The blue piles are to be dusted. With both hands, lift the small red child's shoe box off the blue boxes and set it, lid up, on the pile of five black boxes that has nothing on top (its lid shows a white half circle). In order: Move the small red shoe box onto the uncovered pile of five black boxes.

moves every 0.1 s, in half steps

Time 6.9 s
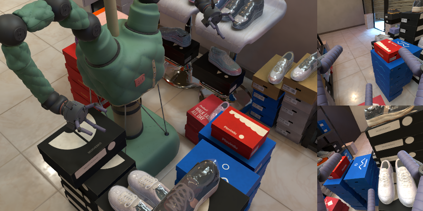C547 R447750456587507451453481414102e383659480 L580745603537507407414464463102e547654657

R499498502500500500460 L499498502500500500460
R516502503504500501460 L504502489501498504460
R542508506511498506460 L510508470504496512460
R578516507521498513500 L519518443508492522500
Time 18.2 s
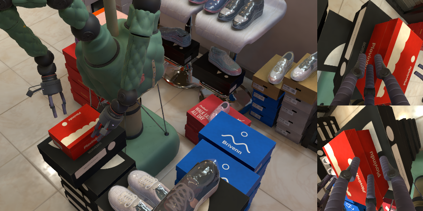C547 R389779500515582445423545545048e368647515 L437778469443581486421442481027e491660523

R469396485494502517540 L518396502502502501540
R477420488495502515540e587418510 L511420506502500501540
R488452492497502509540 L504452506500500500540
R494478498499500504535 L501478504500500500540
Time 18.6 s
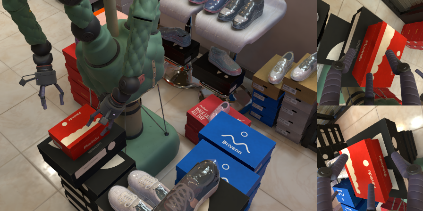C547 R386766498507582443420539545093e383631517 L439765469443581487421442481071e494649529

R499492502 L501492503500500500538
hold
R499498502498500499500
hold
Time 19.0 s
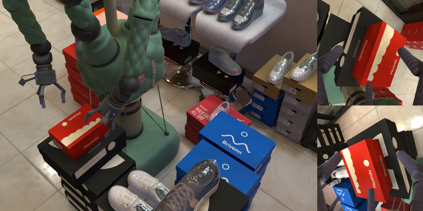C547 R386766498508582443420539545100e384630517 L439765469443581487421442481100e494648529

hold
hold
R501496503
hold
L499494504
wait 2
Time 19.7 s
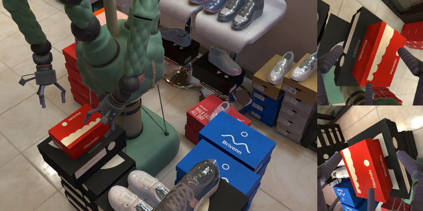C547 R386766498508581442420539545100e384630517 L439765469443581487421442481100e494648530

hold
hold
hold
hold
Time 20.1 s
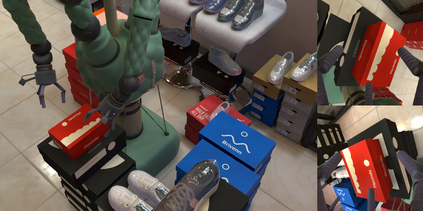C547 R386766498508581442420539545100e384630517 L439765469443581487421442481100e494648530

hold
hold
hold
hold
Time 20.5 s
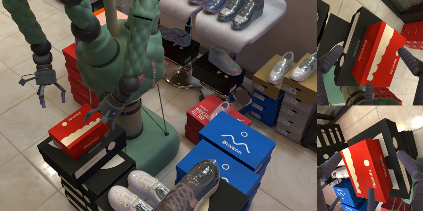C547 R386766498508581442420539545100e384630517 L439765469443581487421442481100e494648530

done
